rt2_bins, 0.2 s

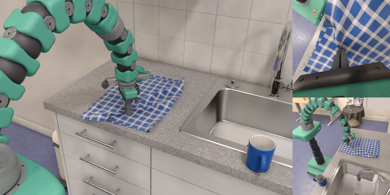R 620 -39 18, 1 0 -100, 64 77 1, 2. Camera -257 -625 713, 74 43 -51, 49 -87 -1

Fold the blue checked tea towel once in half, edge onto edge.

0 129 127 127 130 126 142 255
